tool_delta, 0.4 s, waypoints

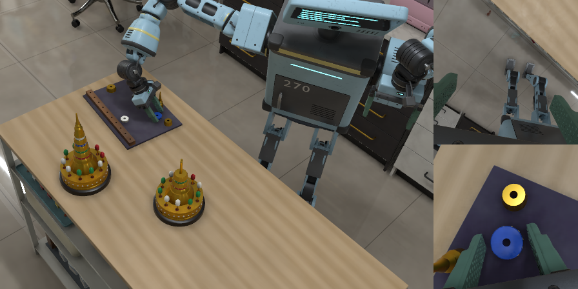R -107 1331 1415, 49 86 -12, -24 0 -97, 50. L 560 928 1033, 0 100 0, -94 0 34, 110. Base. Camera 1356, 6 72 69, 100 -9 0

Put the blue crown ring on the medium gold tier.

R500500500500500499458 L500500500
